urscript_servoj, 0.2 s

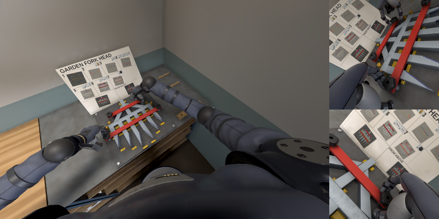R joints 45 10 -51 80 31 -66 14, 602 28 914, 0 0 -100, 82 58 0, 42, tips 16 21 124, 24 74 126, 8 81 126, -10 40 66, -21 39 59. L joints 2 67 -33 135 26 -59 47, 389 252 914, 1 1 -100, -97 25 0, 43, tips 14 -20 124, 21 -81 126, 7 -74 125, -10 -40 66, -21 -39 59. Torso joints 778. Base. Head -14 56. Camera 120 -14 1477, 54 -14 -83, -25 -97 0
servoj([0.7847, 0.1733, -0.8970, 1.3985, 0.5471, -1.1593, 0.2449]) # right
rq_move(144) # right
set_thumb([0.016, 0.021, 0.124]) # right
set_index([0.024, 0.074, 0.126]) # right
set_middle([0.008, 0.081, 0.126]) # right
set_ring([-0.010, 0.040, 0.066]) # right
set_little([-0.021, 0.039, 0.059]) # right
servoj([0.0358, 1.1745, -0.5775, 2.3526, 0.4452, -1.0316, 0.8195]) # left
rq_move(141) # left
set_thumb([0.014, -0.020, 0.124]) # left
set_index([0.021, -0.081, 0.126]) # left
set_middle([0.007, -0.074, 0.125]) # left
set_ring([-0.010, -0.040, 0.066]) # left
set_little([-0.021, -0.039, 0.059]) # left
set_torso([0.778])
set_base([0.000, 0.000, 0.0000])
set_head([-0.2522, 0.9780])

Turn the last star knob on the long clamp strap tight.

servoj([0.8117, 0.1918, -0.8718, 1.3319, 0.5991, -1.1311, 0.1784]) # right
rq_move(152) # right
set_index([0.024, 0.074, 0.125]) # right
set_middle([0.006, 0.073, 0.125]) # right
servoj([0.0922, 1.0455, -0.6345, 2.3788, 0.3955, -1.1593, 0.8024]) # left
rq_move(152) # left
set_index([0.024, -0.073, 0.126]) # left
set_ring([-0.010, -0.040, 0.065]) # left
set_little([-0.021, -0.040, 0.059]) # left
